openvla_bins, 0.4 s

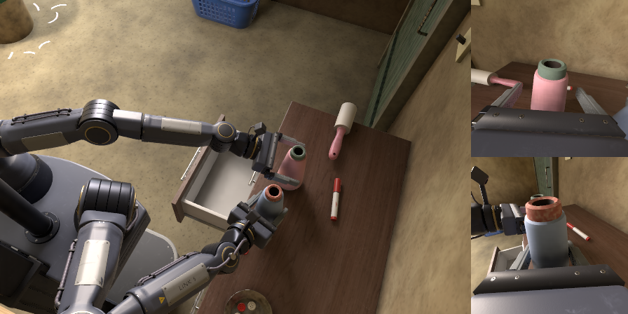R 94 123 932, 58 -44 69, 78 55 -30, 67. L 173 19 1000, 94 33 13, -22 84 -50, 110. Camera 1879, 3 -51 -86

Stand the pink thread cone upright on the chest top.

126 126 128 125 126 125 133 104 119 131 128 128 128 255
